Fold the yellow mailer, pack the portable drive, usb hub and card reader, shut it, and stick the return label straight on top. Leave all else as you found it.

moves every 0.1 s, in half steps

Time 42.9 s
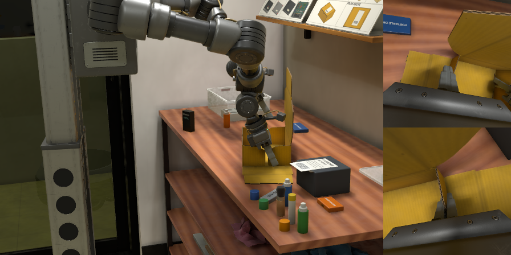C515 R563658695541591497492500400003e538554650 L568636761549585481491483402000e515539818

L488516587469504515500e431504593
R503522496504500498500 L488526587469504515500e429522580
R503522496508500498500 L492532586470504516500e433534565
R503522496511500499500 L494542585470504516500
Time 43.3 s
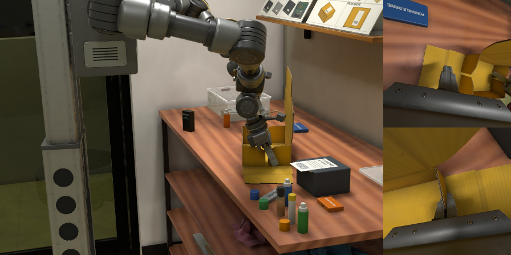C515 R563658695541591500492503400003e539554648 L565641779539584462492462408000e501543835

R503522496513500498500 L497548579472504516500
R503522496513500498500 L498558574472504516500
R503522496510500498500 L499560563472504516500
R504522498506500499500 L498560538480502509500
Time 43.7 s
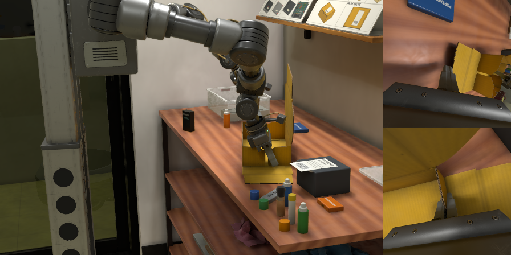C515 R563658695541591506492510401003e539554643 L564652794530578445494444418000e496552837

L501554511
L499536489
L500514478
L503502474
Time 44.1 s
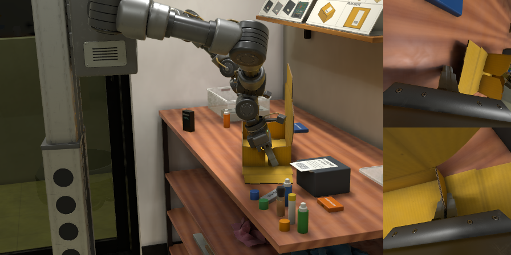C515 R563658695541591506492510401003e539554643 L563658792530577444494442418000e496559834

L501502475501500502500
R504522498497500499500 L503502483
R504522498491500500500 L505498491
R504522498489500501500 L505480496
